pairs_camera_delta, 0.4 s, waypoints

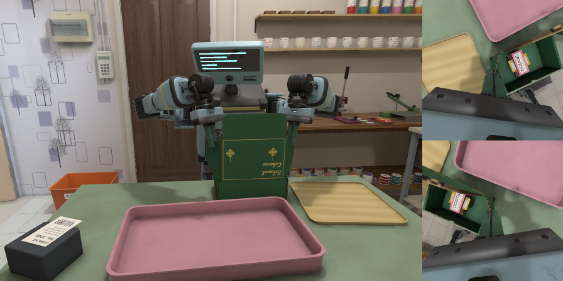R 6 12 920, 19 98 3, -76 17 -63, 2. L 281 7 939, -16 99 0, -83 -13 54, 2. Base. Camera 472, -1 -96 -27

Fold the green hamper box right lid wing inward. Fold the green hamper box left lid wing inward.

R: position x=+9 y=-1 z=+12 rotation rx=-2.5 ry=+17.1 rz=+3.5 grip=-2 | L: position x=-11 y=-1 z=+11 rotation rx=-2.1 ry=-17.5 rz=-4.0 grip=-1 | base forward=+0 left=+0 turn_left=+0.0
